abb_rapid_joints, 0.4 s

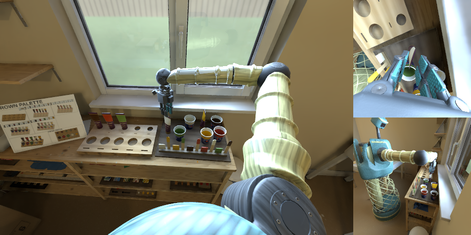R joints 107 66 69 110 94 83 31, 680 -391 202, 0 0 -100, 20 -98 0, 28. Torso joints 666. Base. Head -37 42. Camera 118 -51 742, 60 -44 -67, -60 -80 0
MoveAbsJ [107.0,66.3,69.0,110.3,94.3,82.9,30.8], vmax, fine, tool0;
g_MoveTo 28.0;
Set_torso [666.4];
Set_base [0.0,0.0,0.0];
Set_head [-36.6,42.0];

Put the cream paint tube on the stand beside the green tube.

MoveAbsJ [106.8,66.2,68.9,110.3,94.2,82.6,30.8], vmax, fine, tool0;
g_MoveTo 16.0;
